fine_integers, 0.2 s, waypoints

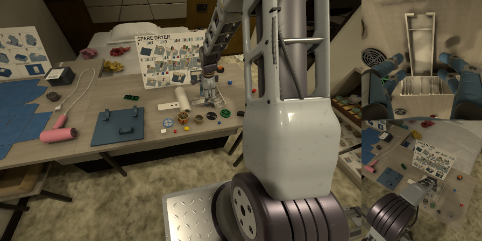R 841 -90 37, -1 -11 -99, 100 -4 -1, 65, tips 19 -41 147, 18 40 147, -18 40 147, -18 -40 147. Base. Camera 292 175 559, 62 -12 -78, -20 -98 0
84117,-9048,3731,22154,21253,-1254,6524,1856,-4098,14698,1843,4027,14669,-1842,4001,14670,-1842,-4016,14680,0,0,0

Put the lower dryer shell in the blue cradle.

84103,-9046,2676,22148,21252,-1240,6476,1856,-3989,14698,1842,3945,14671,-1842,3919,14671,-1842,-3934,14682,1,6,0
